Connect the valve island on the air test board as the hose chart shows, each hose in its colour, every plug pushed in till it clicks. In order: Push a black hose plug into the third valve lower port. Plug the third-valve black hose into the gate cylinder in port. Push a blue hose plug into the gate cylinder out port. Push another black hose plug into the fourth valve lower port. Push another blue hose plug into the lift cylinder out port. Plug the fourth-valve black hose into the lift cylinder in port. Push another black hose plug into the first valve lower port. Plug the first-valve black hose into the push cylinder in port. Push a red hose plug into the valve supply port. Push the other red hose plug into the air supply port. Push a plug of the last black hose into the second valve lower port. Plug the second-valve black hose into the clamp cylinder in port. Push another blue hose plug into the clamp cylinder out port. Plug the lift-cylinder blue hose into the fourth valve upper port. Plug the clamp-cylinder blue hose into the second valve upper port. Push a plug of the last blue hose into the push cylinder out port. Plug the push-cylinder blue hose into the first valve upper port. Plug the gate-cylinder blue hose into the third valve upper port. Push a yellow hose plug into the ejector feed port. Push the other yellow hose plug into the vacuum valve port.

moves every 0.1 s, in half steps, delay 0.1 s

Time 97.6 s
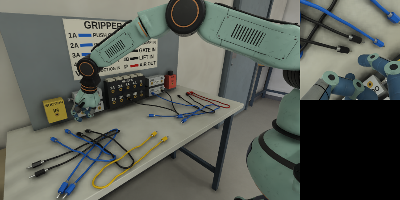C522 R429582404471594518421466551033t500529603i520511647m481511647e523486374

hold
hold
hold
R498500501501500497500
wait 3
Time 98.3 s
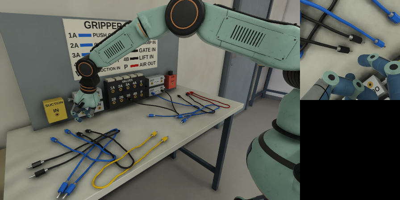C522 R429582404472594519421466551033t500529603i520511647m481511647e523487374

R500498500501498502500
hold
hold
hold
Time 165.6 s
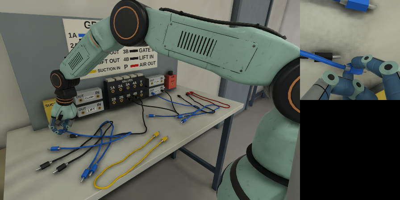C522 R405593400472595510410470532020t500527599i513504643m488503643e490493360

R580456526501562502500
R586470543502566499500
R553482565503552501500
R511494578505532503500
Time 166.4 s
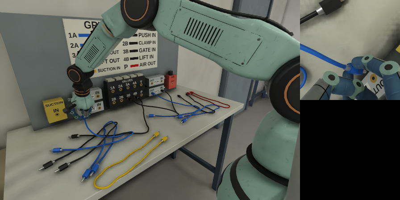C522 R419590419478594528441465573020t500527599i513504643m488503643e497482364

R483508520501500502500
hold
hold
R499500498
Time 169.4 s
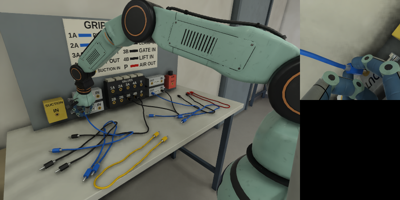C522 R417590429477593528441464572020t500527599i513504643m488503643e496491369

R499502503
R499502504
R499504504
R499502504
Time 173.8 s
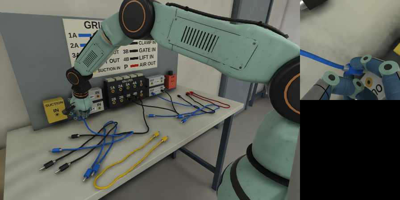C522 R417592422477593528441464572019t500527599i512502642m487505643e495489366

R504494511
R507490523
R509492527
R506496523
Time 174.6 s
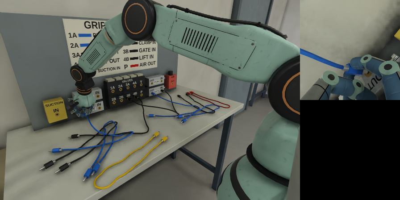C522 R418590428477593528441464572020t500527599i512502642m487505644e496490368

hold
hold
hold
hold
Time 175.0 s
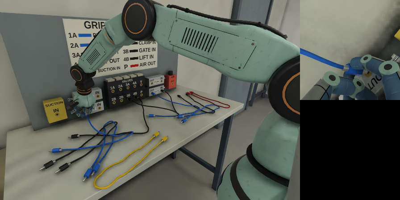C522 R418590427477593528441464572020t500527599i512502642m487505644e496490368

hold
hold
hold
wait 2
R501502502
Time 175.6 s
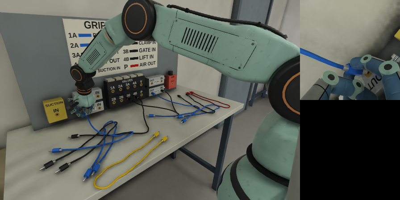C522 R418590427477593528441464572020t500527599i512502642m487505644e496489368

R499502504
R498502507
R498504507
R499504504
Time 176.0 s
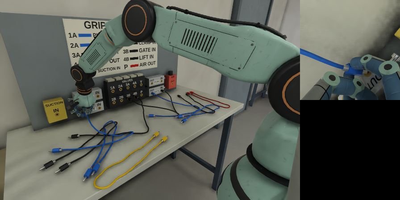C522 R418590429478593528441464572020t500527599i512502642m487505644e496490369

R499502504
R499502504
hold
R499502503
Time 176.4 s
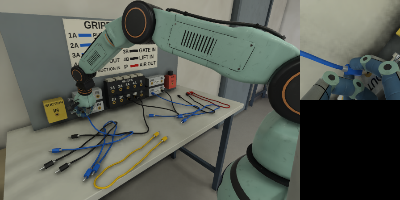C522 R418591429478593528441464572018t500527599i510502641m488505643e496492369

R499502504
R500500500
R499498498
hold
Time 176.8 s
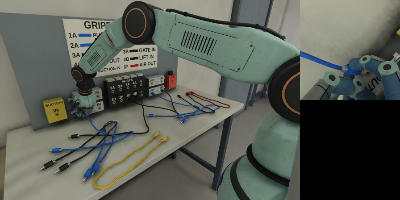C522 R418591430477593528441464572017t500527599i510501641m488505643e496492369

hold
hold
hold
R496500501503500501500
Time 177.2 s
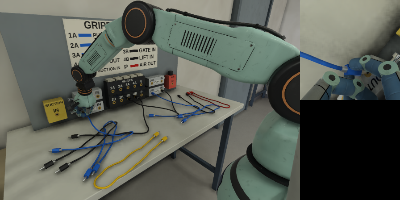C522 R418591429477593528441464572018t500527599i510501641m488505643e496492369

R494498502506500504500
R494498502506500506500
R496498501507500508500
R496498501506500506500
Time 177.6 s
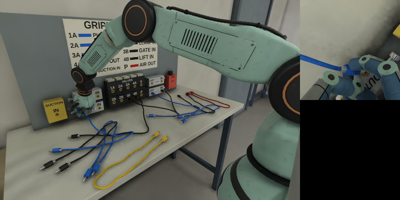C522 R417591430474591532442459571017t500527599i510500640m488503643e496491369

hold
hold
hold
R496498501
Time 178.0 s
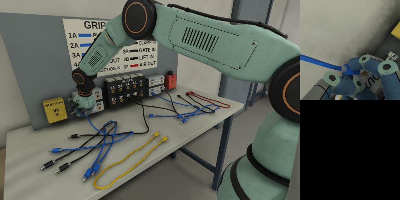C522 R417591429473590534443457570018t500527599i510500640m487503643e496489368

R496496499
R492496502
R490498509
R489498512
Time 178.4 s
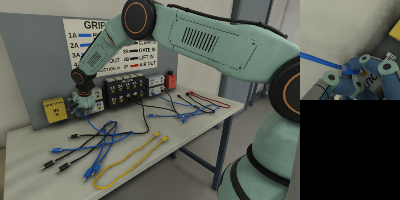C522 R416590429473590534443457570019t500527599i511500641m486501643e496489368

R490498514
R490498514
R494500513
R495498510
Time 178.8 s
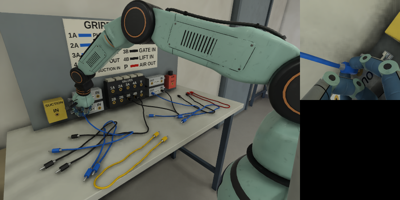C522 R415590431473590534443457570019t500527599i512500641m487498641e495492369

hold
R499500503
R502502499
R502502499501500502500
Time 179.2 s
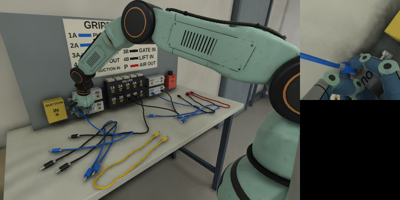C522 R415590431473590534443457570019t500527599i512500641m487498641e496492369

hold
hold
hold
R501500504503500501500
R504500505
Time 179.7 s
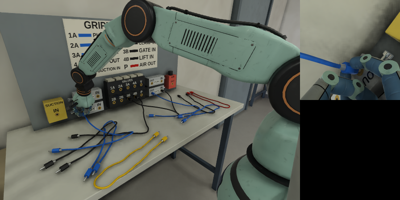C522 R415590431472590534443456570019t500527599i512501642m487499642e496491369

R503500503503500501500
R501500504
R496500508
R493498511
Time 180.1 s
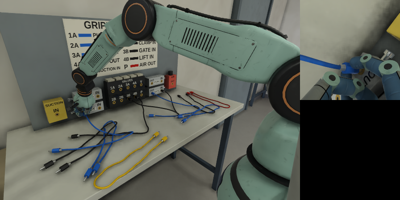C522 R416590431471589535444454569019t500527599i513501642m487500642e496490368

R492498513
R490498514
R491500511
R492498513
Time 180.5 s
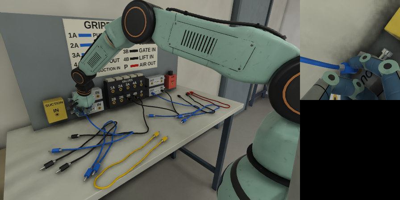C522 R414590432472589535444455569019t500527599i513499641m487498641e496492369

hold
hold
R497498505
R500500500
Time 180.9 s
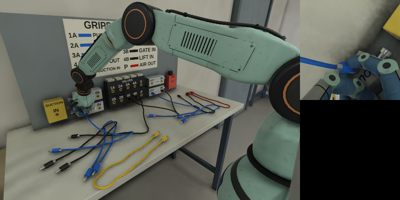C522 R414590433472589535444455569019t500527599i513497640m488497641e496493369

hold
hold
hold
Ri506503499m494504499
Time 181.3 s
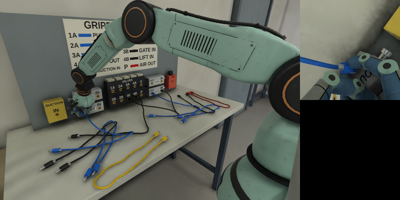C522 R414590432471589535444455569019t500527599i512498641m487498641e496492369

Rt500501501
Rt500501502i506503499m494504499
Rt500501502i506505499m494504498
Rt500500501i508508503m493506502
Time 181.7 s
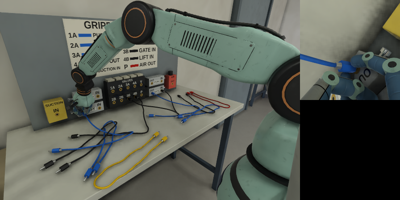C522 R414590433471589535444454569026t500528600i517501640m483502640e496492369

Rt500498499i506506504m495505503
R500500500t500496502m497504504
Rt500498498i501501501m498506504
Rt500501498m498508504
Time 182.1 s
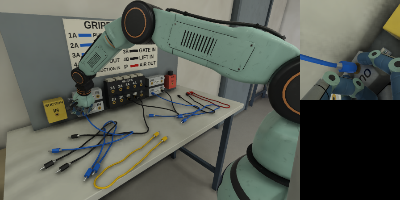C522 R414590433471589536444454569034t500526601i525508643m477505642e496492369

Rt500502498m498510504
Rt500502500m498510502
Rt500501501m499510500
R499500503t500501502m499510499
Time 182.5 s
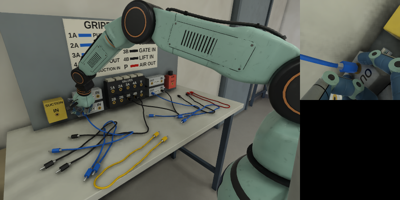C522 R414590432471589536444454569036t500527600i524508643m477507644e496492369

R504500494t500501502m499509498
R510498486t500501502m499508498
R513498483t500500501m499504499
R517500480i499501501m500497501
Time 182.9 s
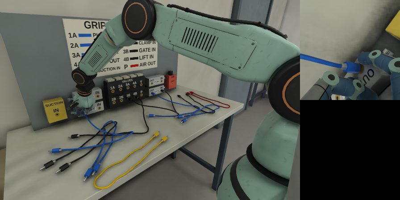C522 R416590430471589536444454569039t500529602i524508643m477515642e496489368

R517500480i497502502m504495502
R515500482i496502503m505495502
R510500491i497502502m505498502
Rm502500502
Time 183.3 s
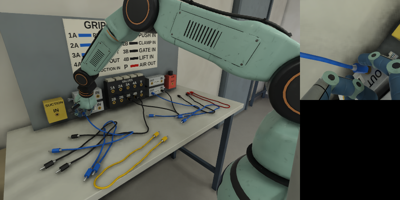C522 R419590426471589535444454569034t500528602i522510645m480511644e497484367

Ri499501501m500501503
Ri499500501
Ri493497501m506497501
Rm506497501
Ri494497501m506496501
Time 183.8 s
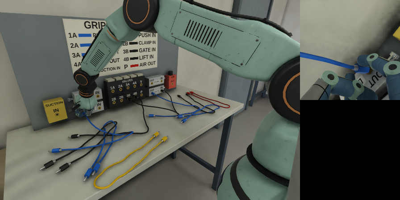C522 R419590426471589535444454569030t500528602i518510647m483510647e498484367

Ri493496499m507496499
Ri492495498m509495498
Ri492495498m508496498
Ri492496498m507496498
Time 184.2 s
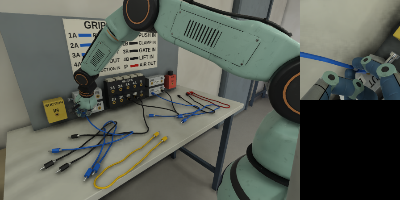C522 R419590426471589535444454569019t500528602i511506647m490506647e498484367

Ri490496497m510495496
Ri489496495m512495494
Rt500500498i487496494m514495493
Rt500499497i485496492m515496492
Ri484496492m516496492
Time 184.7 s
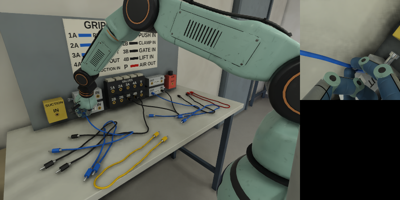C522 R419590426471589535444454569016t500528601i509504648m491504648e498484367

Ri484497492m516497492
R500500500
R497498503
R494498506
R490496509
R489496512
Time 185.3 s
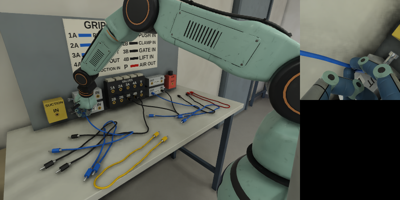C522 R419590427471589535444455569015t500527599i509503647m491502647e497485367

R489494516
R487494517
R485496520t500500499i493508499m507509499
R485496520i493509499m506510499
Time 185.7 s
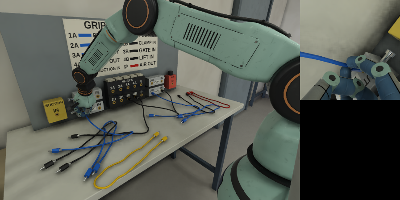C522 R417589429472589535444455569015t500527599i509496645m491496645e497487368

R487500519i494510499m505510499
R487502517t500500501i495510500m505510500
R485502511i496511501m505510501
R485496507t500501502i496511502m504511503
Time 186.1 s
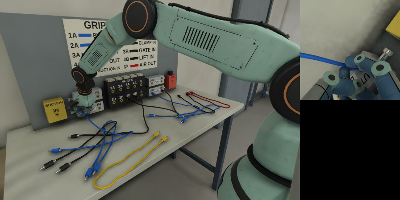C522 R416589430472590535443455569017t500527599i510494644m490495643e496489368

R488494508
R490494509
R491494511
hold
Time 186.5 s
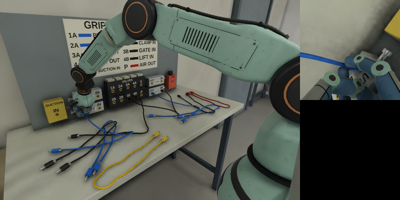C522 R416589430472590535443456569018t500528601i510494644m490493644e496489368

hold
hold
hold
R498498501
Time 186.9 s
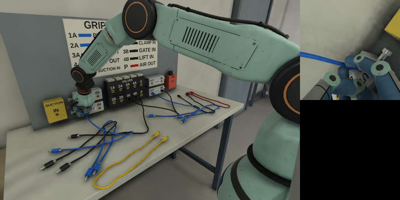C522 R416588430472590535443456569019t500528600i510494644m490493644e496489368

R507502489
R512504486
R512506486t500500501i492508499m508509498
R507504489t500500502i487506497m512506496
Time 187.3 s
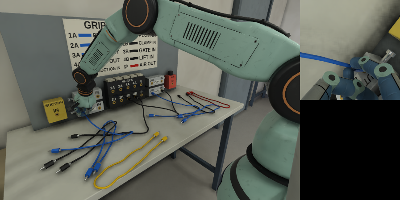C522 R418589428471589535444454569017t500528601i510504647m490504647e497486367

Rt500500501i485502495m515503493
Rt500499498i486498494m517498492
R500500500i486493492m515496492
Ri501503499m503505498
Rt500500499i505506499m497509499
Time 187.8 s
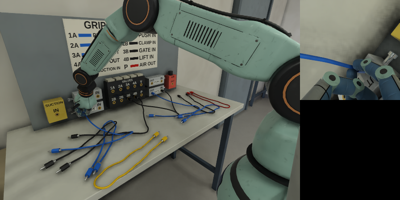C522 R419589427471589535444454569019t500527600i508509648m490509648e497484367

Rm497509499
Rt500500501i505506499m496507499
Rt500500501i507504501m492507501
Rt500501502i504500501m488507503
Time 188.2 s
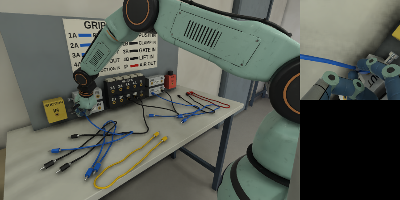C522 R419590427471589535444455569029t500528600i514515647m487514646e497484367

Rt500501502m491501503
Ri501497500m498495501
Rt500500501i502497499m502494499
Ri502497499m503495498
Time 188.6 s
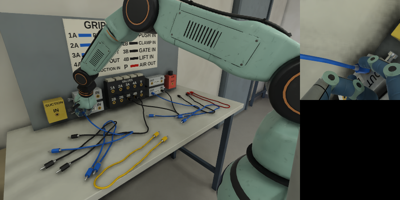C522 R419589427471589535444454569036t500529602i518514648m478516649e497484367

hold
hold
R508474487499494498500
R515450474501488496500
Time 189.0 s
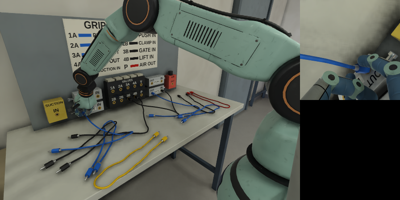C522 R419589426471589535443455569033t500528602i519512647m481512647e497484367

R520438464499472492500
R520442458498456488500
R517450455496448489500
R514460451496444489500
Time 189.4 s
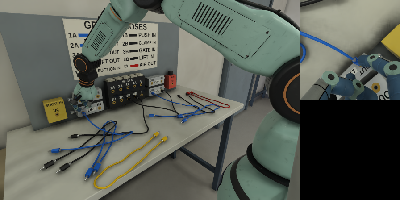C522 R423576418469591528425459552033t500528602i519512647m481512647e503472363

R508476447495442491500
R504490440494440494500
R500508437492438496500
R499526439491442499500
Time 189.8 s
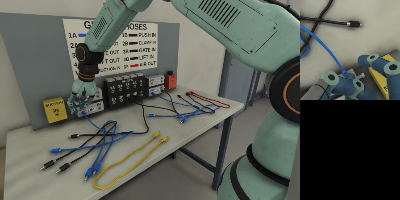C522 R424572405466593511408465516033t500528602i519512647m481512647e507465361

R499546452493460498500
R498554469496478499500
R499538485
R499512496498498501500
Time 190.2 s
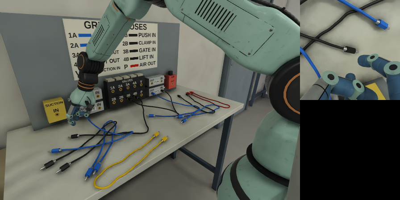C522 R424582396466594498406466493033t500528602i519512647m481512647e504468362

hold
hold
R489528506500496494500
R478554511500494487500
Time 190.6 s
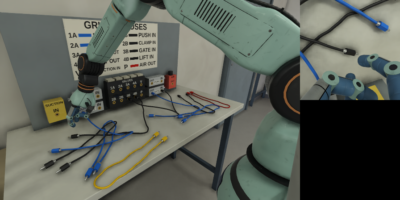C522 R424582396466594498406466493033t500528602i519512647m481512647e504469362

R477564512502494487500
R484560507503494489500
R491550505
R497536503
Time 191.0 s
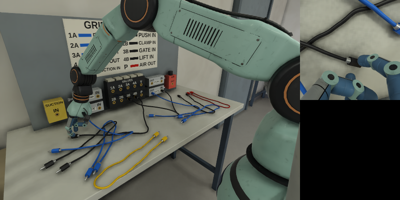C522 R420596398475597497404475488033t500528602i519512647m481512647e497483365

R500518500
R500506500
Rm499499500
Ri501500500m498499500
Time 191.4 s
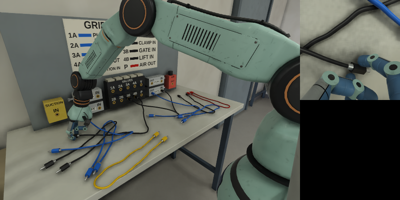C522 R419599398475597497404475488033t500528602i519512647m481512647e495487365

Ri501499500m498498500
R500500500i502499500m497498500
R502498499
hold
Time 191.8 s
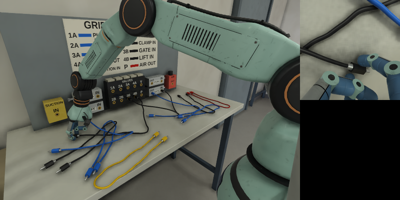C522 R419599398475597497404475488033t500528602i520511647m479511646e495487365

R500498500i500501500
Ri499501500m501501500
Rm502501500
Rm502501500
R500500500i497498500m503500500
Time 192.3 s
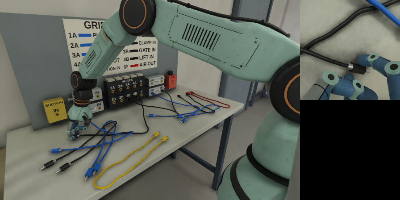C522 R419599398475597497404475488034t500528602i520512647m479511646e495487365

Ri490494497m510495498
Ri487492493m513493493
Ri487493493m513493493
Ri487494492m513493492
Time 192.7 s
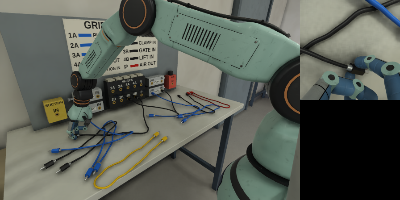C522 R419599398475597497404475488024t500528602i514507645m485508645e495487365

Ri485496492m514496492
Ri485498492m515498492
Ri486499493
Rt500500498
